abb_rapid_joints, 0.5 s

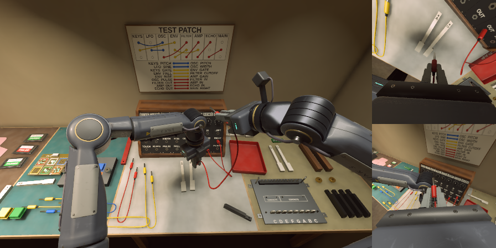R joints 68 39 124 114 112 -55 30, 441 -109 433, 70 50 -52, 58 -81 0, 12. L joints -3 61 47 80 129 -77 97, 469 -46 148, -11 -7 -99, 57 -82 0, 12. Torso joints 546. Base. Head 0 42. Camera 56 -2 746, 74 0 -67, 0 -100 0
T_ROB_R: MoveAbsJ [68.3,39.3,123.9,114.4,111.7,-54.8,30.2], vmax, fine, tool0;
T_ROB_R: g_MoveTo 12.1;
T_ROB_L: MoveAbsJ [-2.8,60.8,47.4,80.3,129.4,-76.7,96.9], vmax, fine, tool0;
T_ROB_L: g_MoveTo 12.1;
Set_torso [545.9];
Set_base [0.0,0.0,0.0];
Set_head [-0.1,42.0];

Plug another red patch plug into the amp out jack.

T_ROB_R: MoveAbsJ [78.0,40.5,116.7,116.5,110.5,-60.6,29.1], vmax, fine, tool0;
T_ROB_R: g_MoveTo 0.0;
T_ROB_L: MoveAbsJ [-9.6,62.4,44.7,75.0,115.9,-77.6,85.2], vmax, fine, tool0;
T_ROB_L: g_MoveTo 0.0;
Set_base [0.1,-0.1,0.0];
Set_head [-0.2,42.0];
